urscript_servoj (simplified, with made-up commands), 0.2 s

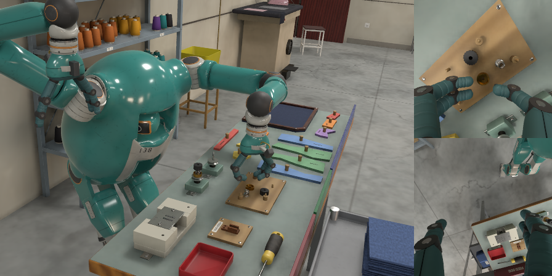R joints 79 139 -26 112 -44 105 109, 285 -419 1126, 0 0 -100, 0 100 0, 126, tips 0 -75 146, 12 74 147, -12 74 147. L joints 114 40 -70 85 -88 94 -45, 535 17 888, 0 -1 -100, -43 -90 1, 30, tips 0 24 130, 12 -23 131, -12 -23 131. Torso joints 381. Base. Camera 1158 -962 1495, -58 71 -39, 76 65 6
right: servoj([1.3732, 2.4206, -0.4553, 1.9536, -0.7695, 1.8402, 1.8995])
right: rq_move(0)
right: set_thumb([0.000, -0.075, 0.146])
right: set_index([0.012, 0.074, 0.147])
right: set_middle([-0.012, 0.074, 0.147])
left: servoj([1.9854, 0.6911, -1.2179, 1.4822, -1.5384, 1.6450, -0.7850])
left: rq_move(194)
left: set_thumb([0.000, 0.024, 0.130])
left: set_index([0.012, -0.023, 0.131])
left: set_middle([-0.012, -0.023, 0.131])
set_torso([0.381])
set_base([0.000, 0.000, 0.0000])

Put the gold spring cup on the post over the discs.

left: servoj([1.9715, 0.6855, -1.2265, 1.4880, -1.5514, 1.6299, -0.6915])
